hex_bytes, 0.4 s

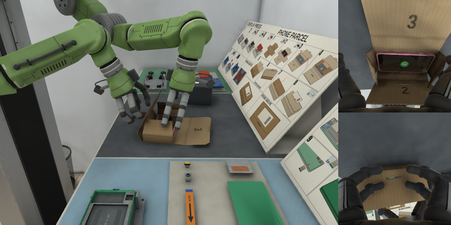R -86 292 622, 44 89 10, 11 -16 98, 43, tips 18 -29 130, 18 30 131, -18 29 131, -18 -29 130. L 14 301 632, -20 98 4, -18 0 -98, 126, tips 19 101 127, 18 -103 129, -18 -103 128, -18 103 128. Base. Camera 1160, -1 42 91, 100 2 0

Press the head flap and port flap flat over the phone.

800804801800800800A8D8008008008008008008008008008008008008217AB8B0800800800000800800800800800800800800800800800800800800800
